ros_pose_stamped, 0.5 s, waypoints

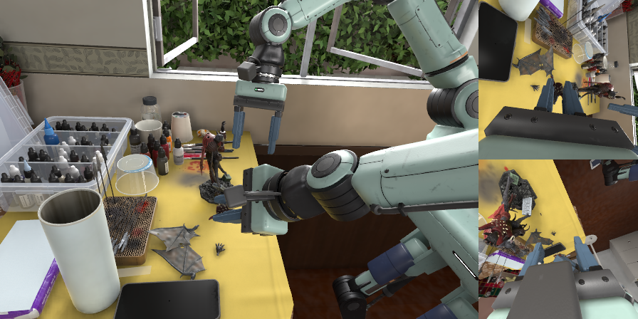R 425 -93 175, 10 35 -93, -95 33 3, 61. L 489 40 121, 57 -53 -62, -7 -79 61, 21. Camera 517 427 459, -10 -85 -52, -99 8 7
right_pose: {position: {x: 0.4251, y: -0.0926, z: 0.1747}, orientation: {x: -0.568, y: 0.801, z: 0.119, w: 0.144}}
right_gripper: {position: 0.0610}
left_pose: {position: {x: 0.4889, y: 0.0402, z: 0.1212}, orientation: {x: 0.898, y: 0.068, z: 0.296, w: 0.318}}
left_gripper: {position: 0.0208}

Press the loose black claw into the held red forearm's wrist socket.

right_pose: {position: {x: 0.4597, y: -0.0393, z: 0.1104}, orientation: {x: -0.667, y: 0.740, z: 0.057, w: 0.072}}
right_gripper: {position: 0.0534}
left_pose: {position: {x: 0.4572, y: 0.1058, z: 0.1420}, orientation: {x: 0.839, y: 0.205, z: 0.229, w: 0.449}}
left_gripper: {position: 0.0010}
